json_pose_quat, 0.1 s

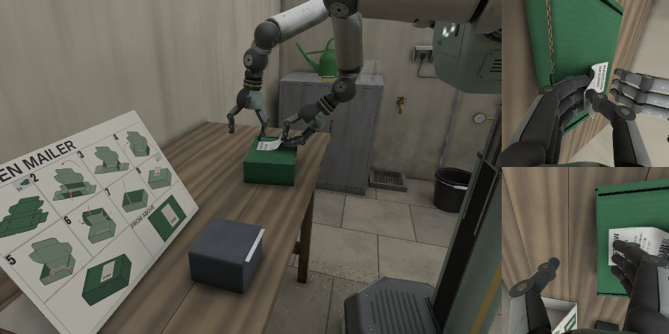R 681 -7 121, 14 2 -99, -99 -6 -14, 82, tips 0 -50 145, 23 49 147, 0 49 147, -23 49 147. L 544 -18 101, 70 8 -71, 70 4 71, 0, tips 0 9 144, 23 -4 146, 0 -7 147, -23 -2 146. Base. Camera 441 958 460, 21 -88 -43, -97 -22 -1
{"right": {"position": [0.681, -0.007, 0.121], "rotation": [0.054, -0.726, 0.684, -0.046], "gripper": 0.082, "thumb": [0.000, -0.050, 0.145], "index": [0.023, 0.049, 0.147], "middle": [0.000, 0.049, 0.147], "ring": [-0.023, 0.049, 0.147]}, "left": {"position": [0.544, -0.018, 0.101], "rotation": [0.251, 0.628, 0.677, 0.290], "gripper": 0.000, "thumb": [0.000, 0.009, 0.144], "index": [0.023, -0.004, 0.146], "middle": [0.000, -0.007, 0.147], "ring": [-0.023, -0.002, 0.146]}, "base": [0.000, 0.000, 0.000]}

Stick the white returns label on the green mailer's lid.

{"right": {"thumb": [0.000, -0.051, 0.145]}, "left": {"position": [0.545, -0.017, 0.101], "thumb": [0.000, 0.007, 0.143], "index": [0.023, -0.004, 0.145], "middle": [0.000, -0.004, 0.145], "ring": [-0.023, -0.001, 0.146]}}
